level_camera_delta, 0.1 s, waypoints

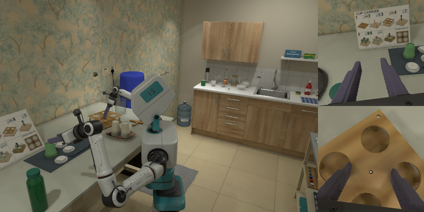R -468 773 1875, -43 90 -6, -12 1 99, 82. L -482 520 961, -83 41 37, 41 0 91, 42. Base. Camera 1920, 1 34 94, 100 -2 0

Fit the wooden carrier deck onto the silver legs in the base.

R500506500500500499491 L500500500500500500500 B499500500
